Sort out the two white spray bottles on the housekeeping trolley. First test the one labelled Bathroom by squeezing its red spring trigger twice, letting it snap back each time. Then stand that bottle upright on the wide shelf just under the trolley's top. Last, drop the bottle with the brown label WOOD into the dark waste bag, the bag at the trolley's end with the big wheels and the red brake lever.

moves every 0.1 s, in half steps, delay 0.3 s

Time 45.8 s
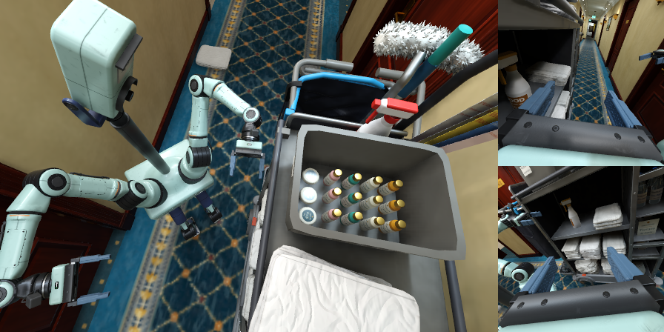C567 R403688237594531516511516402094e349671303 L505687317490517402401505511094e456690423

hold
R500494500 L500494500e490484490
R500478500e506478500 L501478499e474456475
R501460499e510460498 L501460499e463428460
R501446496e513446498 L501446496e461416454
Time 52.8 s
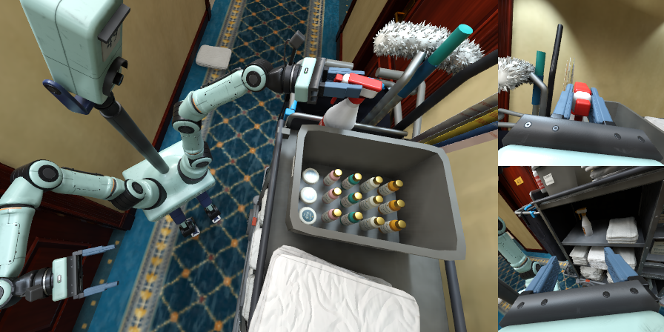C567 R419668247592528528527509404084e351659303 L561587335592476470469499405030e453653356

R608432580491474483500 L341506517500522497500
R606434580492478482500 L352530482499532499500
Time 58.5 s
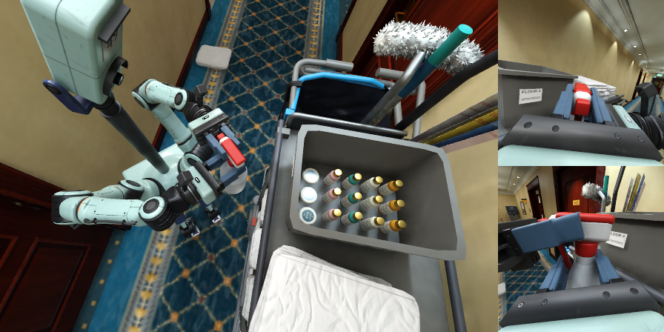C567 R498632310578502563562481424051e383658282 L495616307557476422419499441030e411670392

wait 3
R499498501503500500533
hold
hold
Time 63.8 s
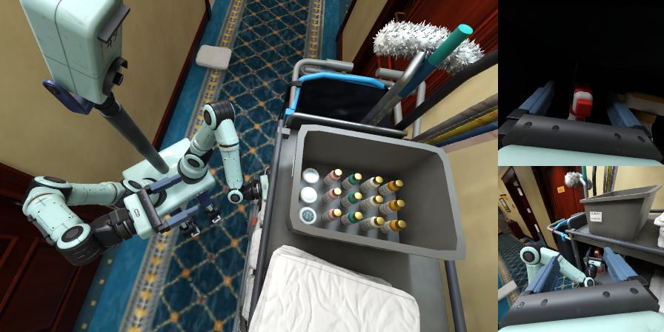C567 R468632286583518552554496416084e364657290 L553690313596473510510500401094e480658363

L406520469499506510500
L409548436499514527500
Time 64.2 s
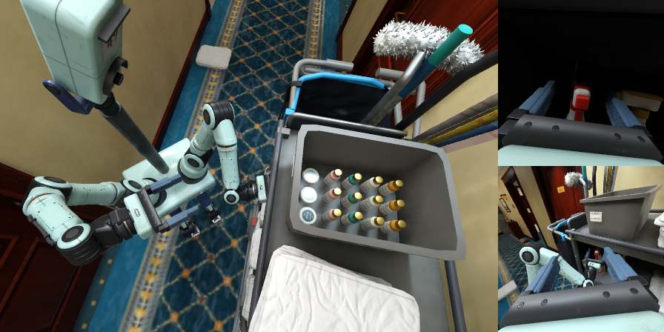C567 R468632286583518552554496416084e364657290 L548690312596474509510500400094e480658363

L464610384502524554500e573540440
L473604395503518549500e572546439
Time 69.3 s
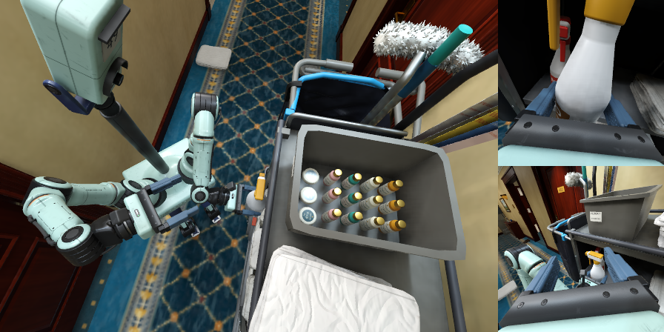C567 R468632286583518552554496416084e364657290 L519708302595530495494500400081e464654371

L495376616499486499500
L495376616500484500500
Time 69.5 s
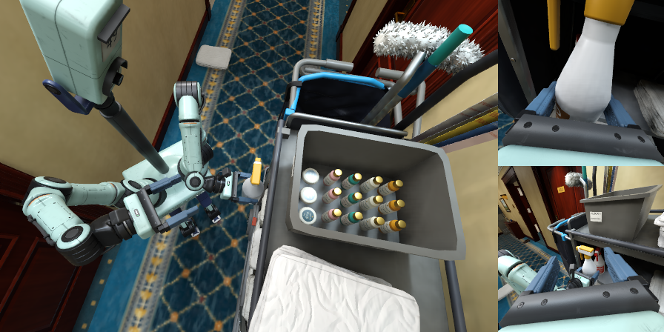C567 R468632286583518552554496416084e364657290 L516698313595530498498500400081e450656384

L496376618500484500500
L500376616501486499500
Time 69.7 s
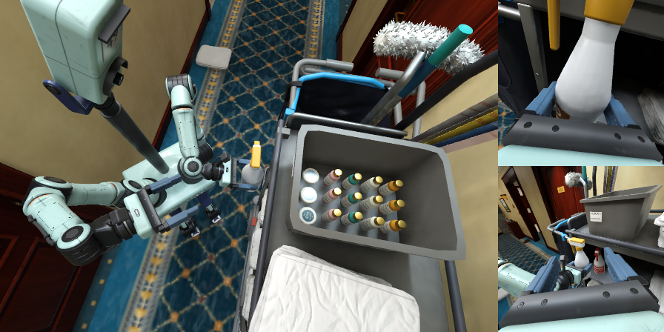C567 R468632286583518552554496416084e364657290 L515688322595530502502500400081e442660394

L506378616500488497500
L515380616500490497500
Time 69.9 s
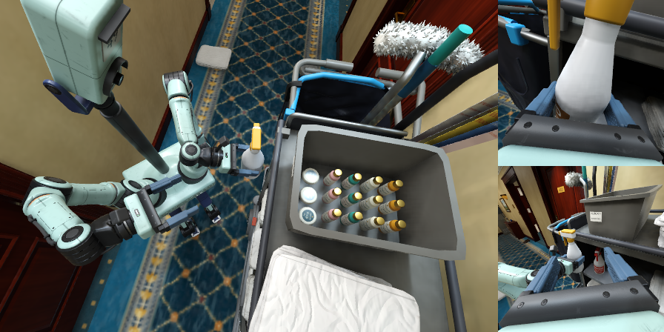C567 R468632286583518552554496416084e364657290 L515678332595531506506500400081e438664401

L530384614500492500500
L547388610
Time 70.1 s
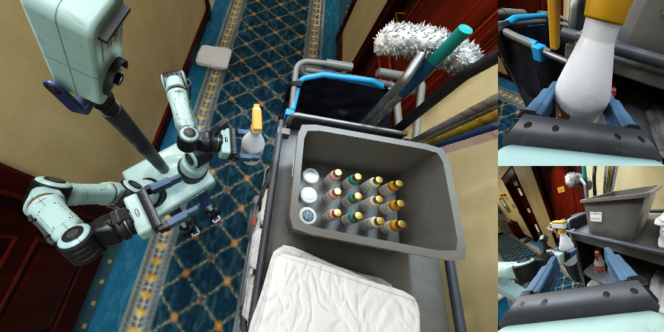C567 R468632286583518552554496416084e364657290 L514667342595531510510500401081e435667405

L571400603500502503500
L592412595500508503500
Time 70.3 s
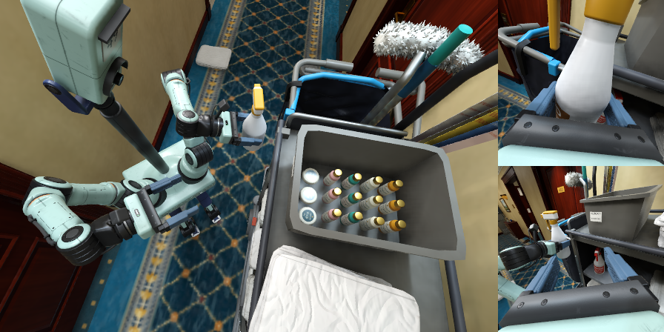C567 R468632286583518552554496416084e364657290 L515657352594531512513500401081e434670408

L613428585499514504500
L629444573499518504500
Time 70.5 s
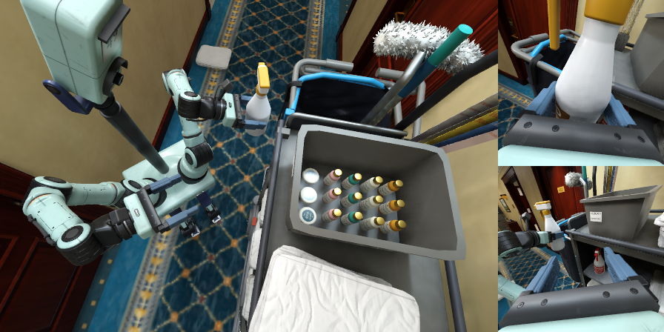C567 R468632286583518552554496416084e364657290 L518648362594532514515500401081e435670410

L640464561500518506500
L646482552500516506500
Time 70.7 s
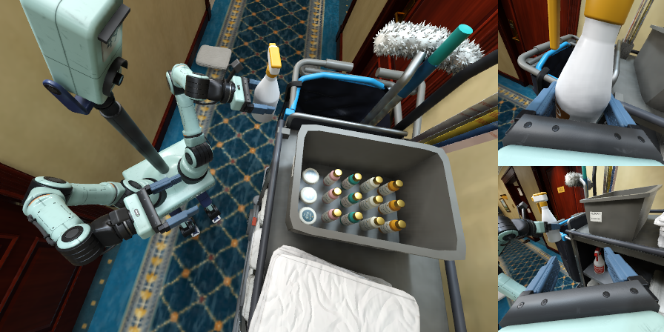C567 R468632286583518552554496416084e364657290 L525640370594533512513500401081e440670410

L644506545500508508500
L638528537499500510500
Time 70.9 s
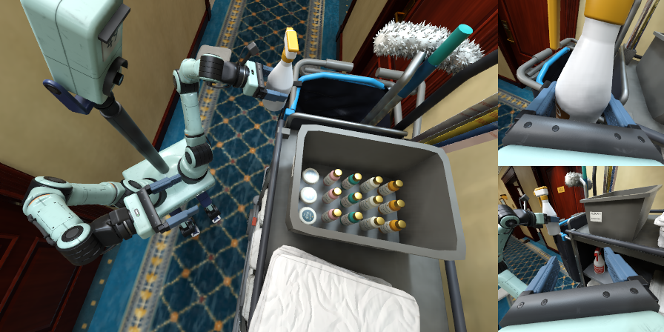C567 R468632286583518552554496416084e364657290 L536635378593535507508499400081e447669411

L628554527500492511500
L615574521500488514500
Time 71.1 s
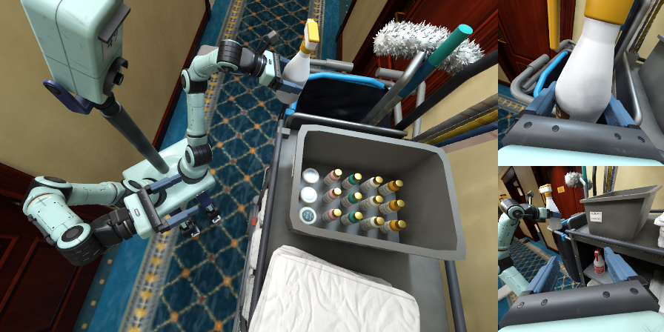C567 R468632286583518552554496416084e364657290 L548633383593537502503500400081e455669410

L594590511500490517500
L574600504499492521500
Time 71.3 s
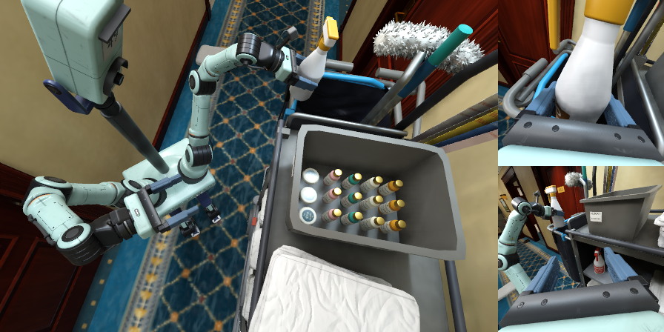C567 R468632286583518552554496416084e364657290 L561635387591541501502499400081e463668407

L548602496499496521500
L532596492498498520500
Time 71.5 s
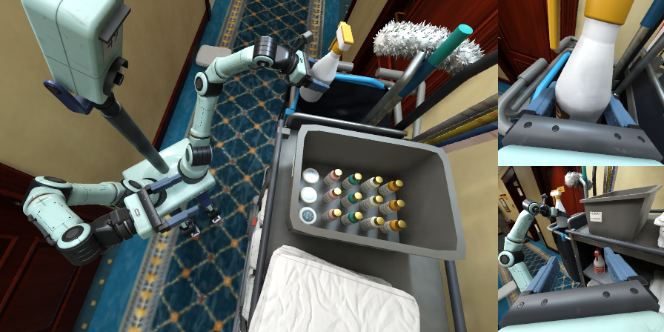C567 R468632286583518552554496416084e364657290 L571641390590544504505500400081e469668405

L517576491499500516500
L510552493499502510500
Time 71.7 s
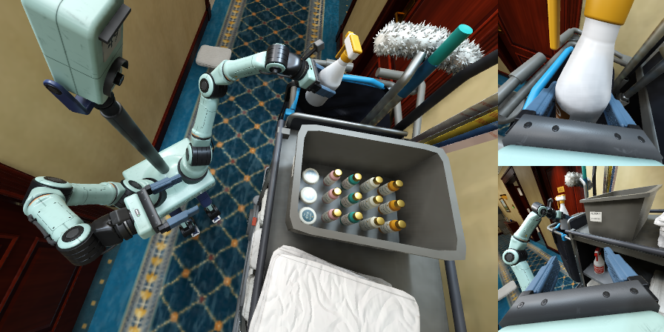C567 R468632286583518552554496416084e364657290 L578649391587549507508500400081e472668404

hold
L500508497499500501500
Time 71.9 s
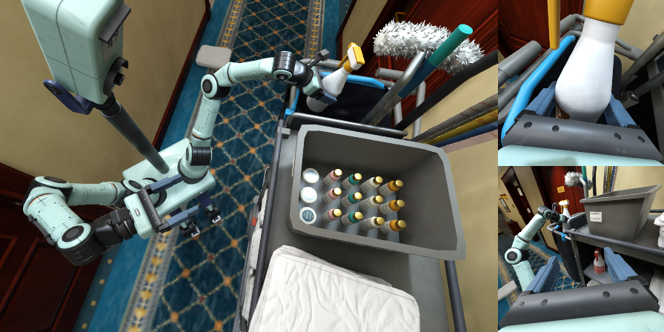C567 R468632286583518552554496416084e364657290 L582658391583555508509500400081e474669404

hold
hold
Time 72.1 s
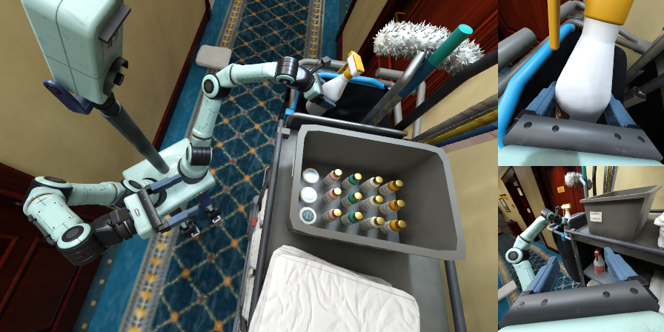C567 R468632286583518552554496416084e364657290 L583663390581558507509500400081e475669405

hold
L500500500500500500513
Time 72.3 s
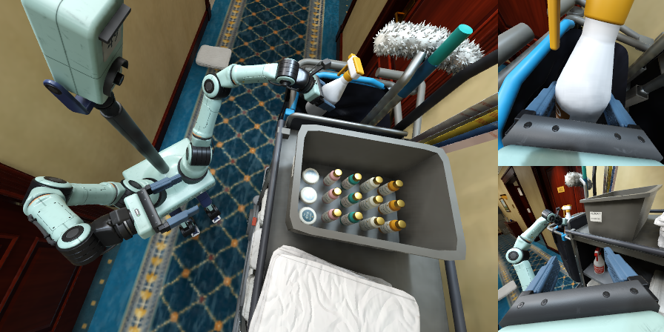C567 R468632286583518552554496416084e364657290 L583665390581559507508500400081e475670405

hold
hold
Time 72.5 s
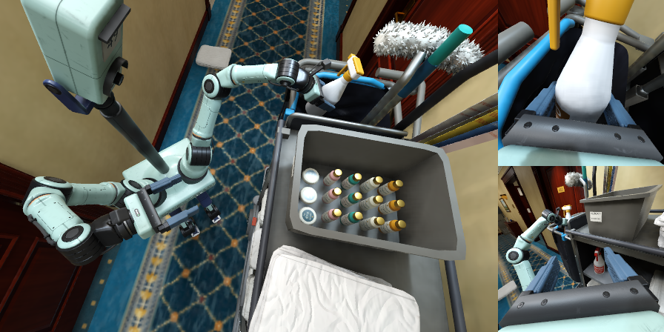C567 R468632286583518552554496416084e364657290 L583665390580559507509499400081e475669405

hold
L499498499
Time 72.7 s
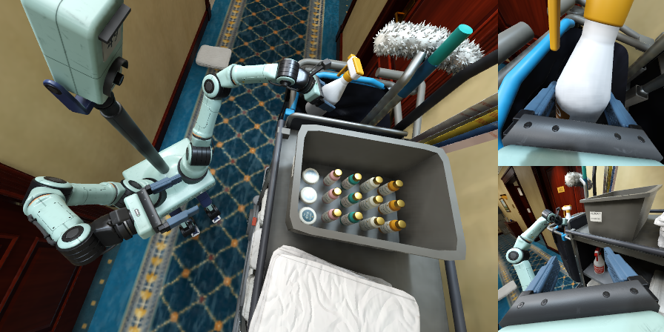C567 R468632286583518552554496416084e364657290 L583665390581559507509499400094e475669405

L490486499
L480468498
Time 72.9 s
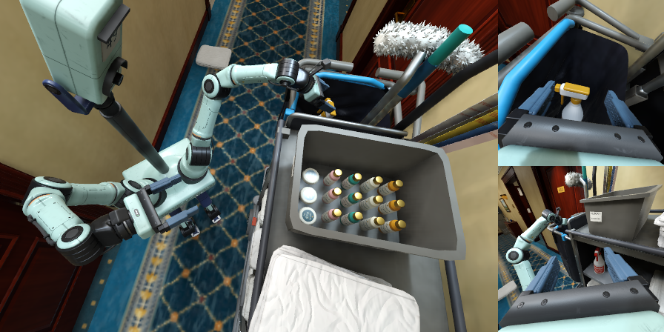C567 R468632286583518552554496416084e364657290 L583665390581559507509499400094e475669405

L462440497501500499500
L443418496503500497500
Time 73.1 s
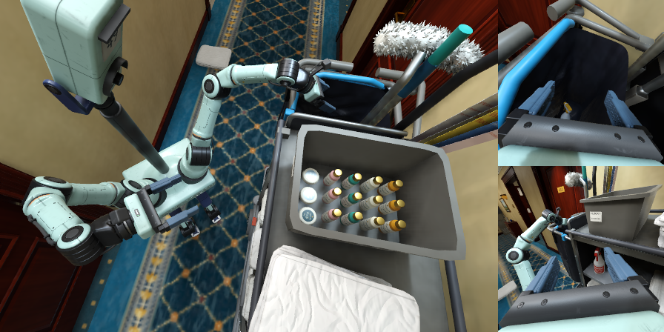C567 R468632286583518552554496416084e364657290 L583665390581559507509499400094e475669405

L429400494501500493500
L421396494501500490500
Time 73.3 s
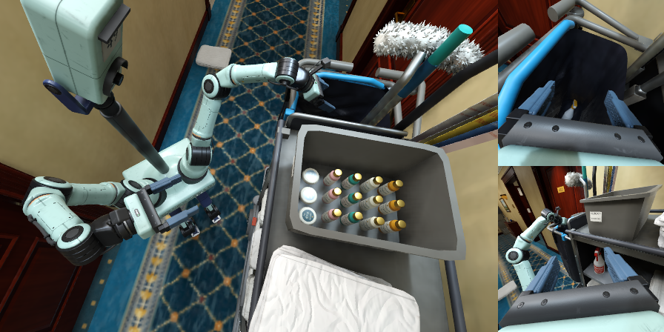C567 R468632286583518552554496416084e364657290 L582663390581559507509499400094e475669405

L421400494501500487500
L422408495501500487500
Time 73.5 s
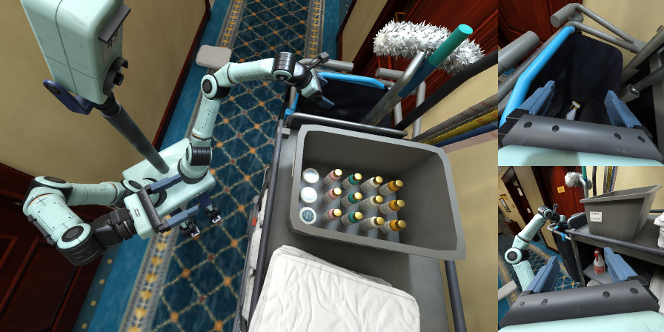C567 R468632286583518552554496416084e364657290 L578656389581558507509500400094e474668403

L439430495501500490500
L456450497501500493500
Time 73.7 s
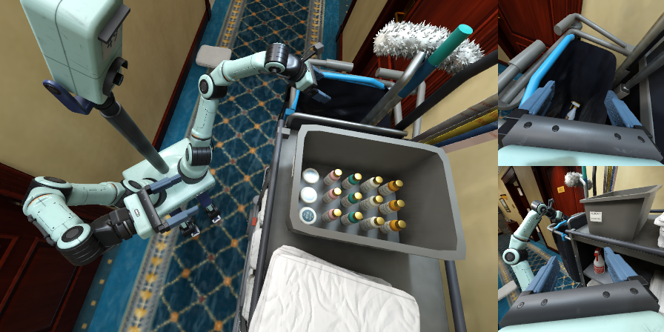C567 R468632286583518552554496416084e364657290 L571647389582556507509500400094e471666402

L479474499501500496500
hold
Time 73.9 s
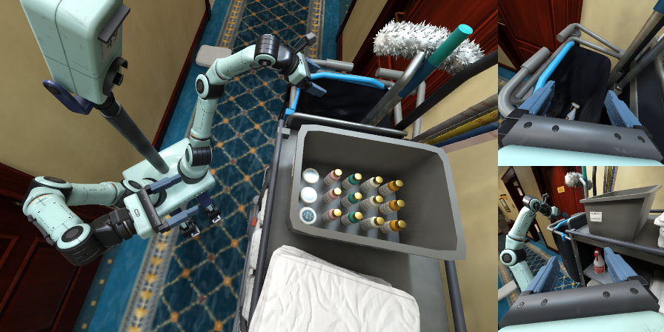C567 R468632286583518552554496416084e364657290 L564639388585553507509500400094e469665401

hold
hold
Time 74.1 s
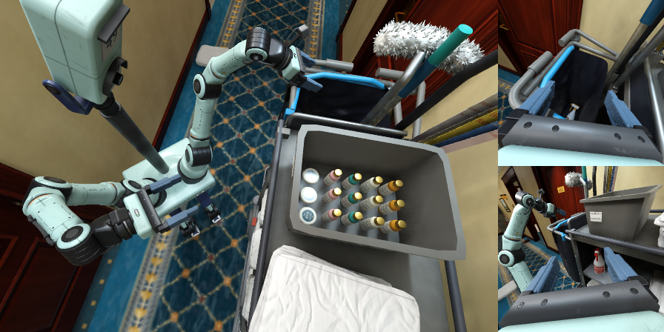C567 R468632286583518552554496416084e364657290 L560634388586551508509500400094e467664400

hold
hold
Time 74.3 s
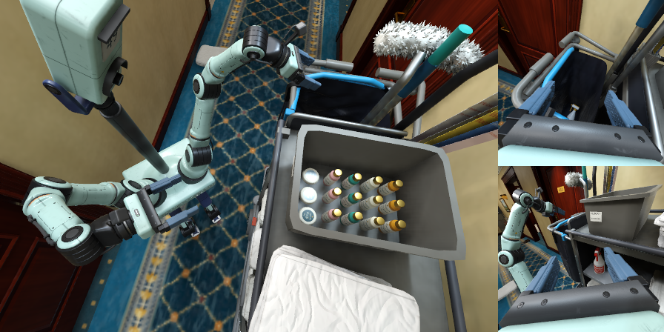C567 R468632286583518552554496416084e364657290 L558633388586550508508501400094e467664400

hold
hold
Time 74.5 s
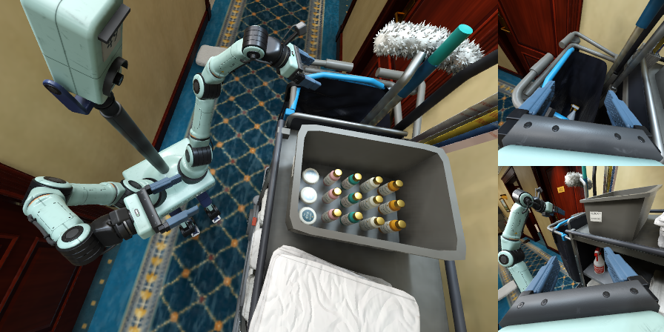C567 R468632286583518552554496416084e364657290 L558633388586550508509500400094e467664400

hold
hold
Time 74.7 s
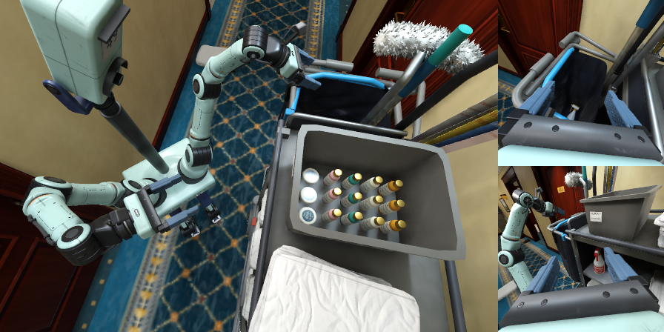C567 R468632286583518552554496416084e364657290 L559633388586550508509500400094e467664400

hold
hold
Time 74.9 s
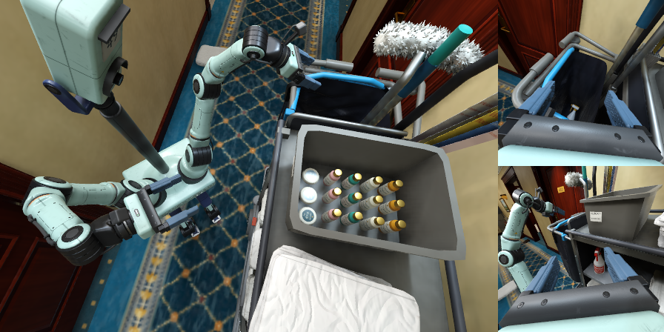C567 R468632286583518552554496416084e364657290 L559633388586550508509500400094e467664400

hold
hold
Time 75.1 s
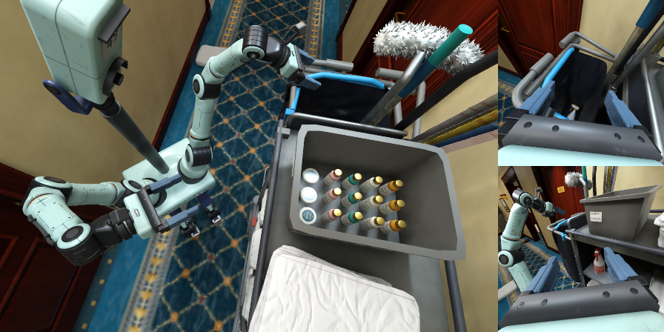C567 R468632286583518552554496416084e364657290 L559633388586550508509500400094e467664400

done
